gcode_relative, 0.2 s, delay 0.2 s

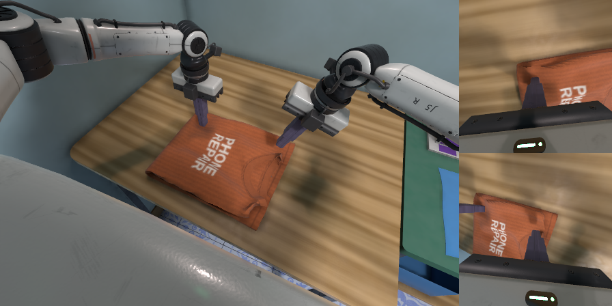R 521 49 869, 0 33 -94, 5 -94 -33, 0. L 541 302 821, 1 0 -100, -5 -100 0, 0. Base. Head 24 54. Camera 136 29 1319, 53 24 -81, 41 -91 0

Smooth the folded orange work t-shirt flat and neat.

T1 G91 G1 X-1.3 Y9.0 Z-1.7 A3.0 B0.5 C-1.4 S0.0
